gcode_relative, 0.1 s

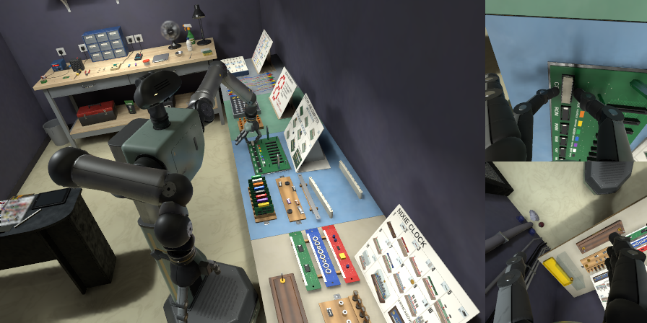R 429 -522 452, 0 0 -100, 0 100 0, 126, tips 0 -75 145, 23 74 147, 0 74 147, -23 74 147. L 99 730 32, -6 -7 -100, 89 44 -8, 22, tips 0 21 145, 23 -99 132, 0 -18 147, -23 -101 131. Base. Camera 789 -895 1188, -35 73 -59, 93 34 -13

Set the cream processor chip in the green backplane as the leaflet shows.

T2 G91 G1 X-1.0 Y0.4 Z-1.5 A0.9 B-0.6 C0.5 S21.7
T2 M100 (index) 0.0 -0.9 -0.7
